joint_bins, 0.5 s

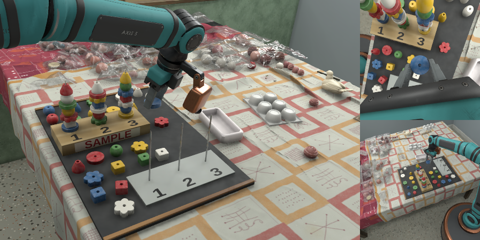R joints -28 7 99 20 79 73, 591 366 157, -22 26 -94, 76 65 0, 47. Camera 337 -487 636, 31 80 -52, 94 -33 7

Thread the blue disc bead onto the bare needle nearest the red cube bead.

157 105 143 122 150 89 87
